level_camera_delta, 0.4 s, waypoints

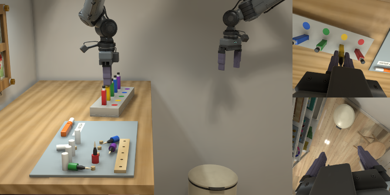R 367 297 1733, 0 100 0, 77 0 64, 94. L -151 325 1529, 1 100 0, -3 0 -100, 19. Base. Camera 437, 0 25 97, 100 0 0

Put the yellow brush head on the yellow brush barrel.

R500499500 L500500500500598499494 B500500500
